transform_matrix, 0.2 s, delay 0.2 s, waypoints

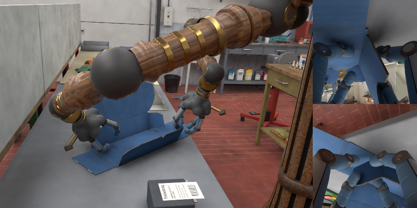R 396 3 66, 39 -8 -92, 47 88 12, 39, tips 0 -28 177, 26 0 176, 0 31 178, -26 -1 176. L 636 245 43, -3 -75 -66, 82 36 -45, 64, tips 0 42 178, 41 0 179, 0 -42 179, -42 0 179. Base. Camera -51 1076 558, 46 -83 -33, -86 -50 6
right matrix: -0.796 0.465 0.386 0.396 0.475 0.877 -0.077 0.003 -0.374 0.123 -0.919 0.066; gripper: 0.039; thumb: 0.000 -0.028 0.177; index: 0.026 0.000 0.176; middle: 0.000 0.031 0.178; ring: -0.026 -0.001 0.176
left matrix: -0.574 0.819 -0.030 0.636 0.555 0.362 -0.749 0.245 -0.603 -0.446 -0.662 0.043; gripper: 0.064; thumb: 0.000 0.042 0.178; index: 0.041 0.000 0.179; middle: 0.000 -0.042 0.179; ring: -0.042 0.000 0.179
base: 0.000 0.000 0.000

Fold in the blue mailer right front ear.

right matrix: -0.861 0.331 0.386 0.405 0.329 0.942 -0.073 -0.002 -0.388 0.064 -0.919 0.067; gripper: 0.047; thumb: 0.000 -0.033 0.179; index: 0.033 0.000 0.179; middle: 0.000 0.033 0.179; ring: -0.035 0.001 0.180
left matrix: -0.566 0.824 -0.016 0.635 0.544 0.359 -0.759 0.243 -0.620 -0.438 -0.651 0.032; index: 0.076 0.016 0.183; middle: -0.001 -0.043 0.179; ring: -0.039 -0.003 0.179
base: 0.000 0.000 0.001
